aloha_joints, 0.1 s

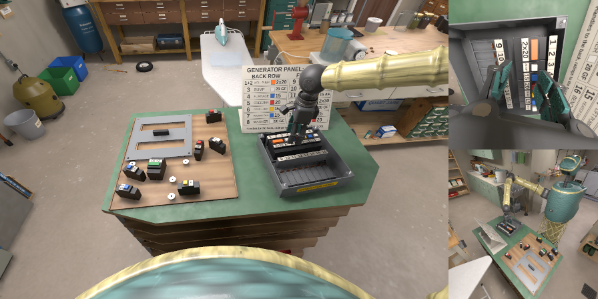R joints 124 49 43 111 -75 -64 -31, 695 -283 1014, 0 1 -100, 99 -17 0, 54. Torso joints 717. Base. Head -1 48. Camera 129 -2 1563, 67 -1 -74, -2 -100 0
[2.157, 0.851, 0.758, 1.934, -1.311, -1.123, -0.533, 0.48, 0.717, 0.000, 0.000, 0.000, -0.019, 0.839]

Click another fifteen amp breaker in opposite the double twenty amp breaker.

[2.156, 0.756, 0.774, 1.998, -1.306, -1.076, -0.221, 0.48, 0.717, 0.000, 0.000, 0.000, -0.018, 0.838]
